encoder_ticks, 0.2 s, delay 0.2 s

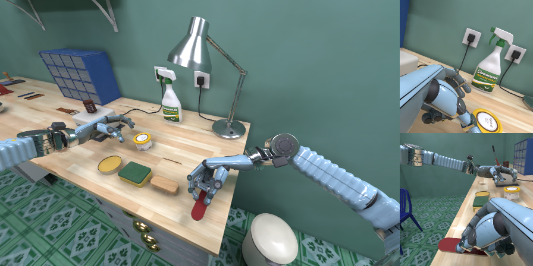R joints 0 60 5 130 110 -63 5, 327 -121 64, -51 50 -70, 71 71 0, 0, tips 19 74 128, 17 105 127, 7 66 80, -9 63 64, -21 61 56. L joints 82 51 -92 55 8 40 144, 695 62 82, -33 -79 -52, -91 40 -4, 81, tips 16 -40 127, 26 -138 128, 6 -138 127, -9 -63 72, -21 -60 62. Torso joints 363. Camera 135 -33 435, 74 -31 -60, -38 -92 0
2052,2729,2106,3522,3297,1332,2100,0,19,74,128,17,105,127,7,66,80,-9,63,64,-21,61,56,2979,2625,1006,2674,2139,2498,3687,81,16,-40,127,26,-138,128,6,-138,127,-9,-63,72,-21,-60,62,363

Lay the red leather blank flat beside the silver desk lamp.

2066,2732,2108,3516,3305,1328,2107,0,17,81,125,18,96,125,8,65,76,-10,64,60,-20,62,53,2979,2624,1006,2673,2139,2499,3687,82,16,-40,127,26,-138,127,6,-138,127,-9,-63,72,-20,-60,62,363
